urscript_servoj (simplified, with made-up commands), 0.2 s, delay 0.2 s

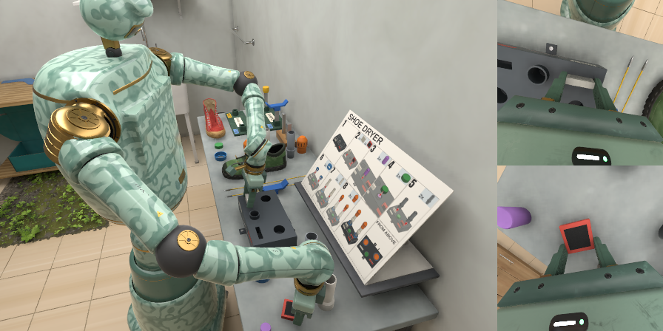R joints 59 34 -78 57 -131 86 8, 504 -308 16, -10 3 -99, 20 98 1, 49. L joints 77 21 -109 98 104 -79 119, 346 56 78, -19 -6 -98, -30 95 0, 49. Torso joints 412. Base. Camera 443 -743 772, -9 82 -57, 100 8 -5
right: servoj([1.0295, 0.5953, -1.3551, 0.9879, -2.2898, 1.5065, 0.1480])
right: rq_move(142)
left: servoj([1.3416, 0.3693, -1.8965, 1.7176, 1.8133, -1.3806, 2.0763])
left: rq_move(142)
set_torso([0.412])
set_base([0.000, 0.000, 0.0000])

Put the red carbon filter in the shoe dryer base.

right: servoj([1.1242, 0.7114, -1.3777, 1.2257, -2.3030, 1.6363, 0.2024])
right: rq_move(165)
left: servoj([1.3460, 0.3712, -1.8968, 1.7236, 1.8154, -1.3817, 2.0798])
left: rq_move(100)
set_base([0.000, 0.000, -0.0001])
